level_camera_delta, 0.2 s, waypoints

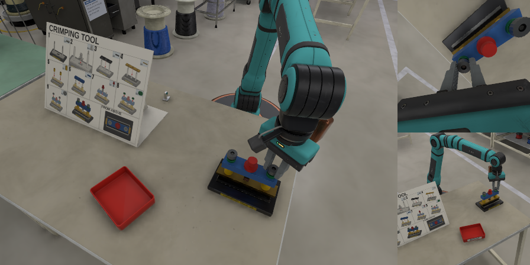R 190 440 302, 0 100 0, -63 0 78, 23. Base. Camera 564, 2 73 69, 100 -3 0

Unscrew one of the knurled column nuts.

R500500500500446500477 B500500500
